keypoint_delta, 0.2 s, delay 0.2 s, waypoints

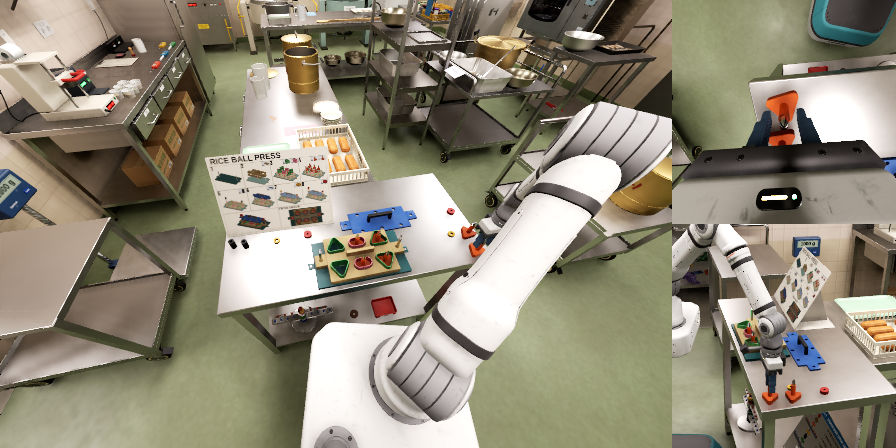R 520 677 453, 0 100 0, -98 0 -20, 36. Camera 735, 0 78 62, 100 0 0

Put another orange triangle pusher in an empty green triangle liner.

R500505498500500501500501503
